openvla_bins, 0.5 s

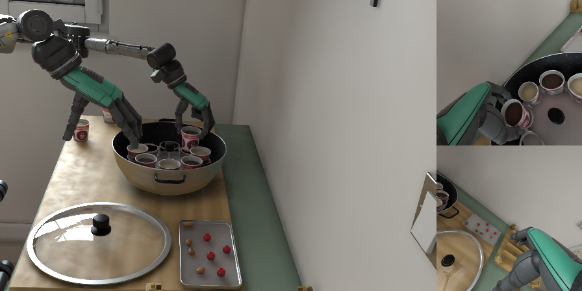R -209 -17 998, -9 90 42, 99 5 12, 96, tips 15 -12 123, 21 106 124, 4 106 125, -13 107 122, -28 104 102. L -72 -38 1535, -10 91 40, -98 -16 12, 44, tips 15 -15 125, 24 -75 125, 6 -73 125, -10 -41 61, -22 -40 55. Base. Camera 744, 9 -90 -42

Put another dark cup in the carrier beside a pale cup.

128 128 128 128 128 128 255 128 128 128 128 128 128 128 128 128 128 128 128 128 128 128 126 146 136 127 128 128 125 128 133 128 128 124 128 128 125 128 128 128 128 128 128 128 128 128 128
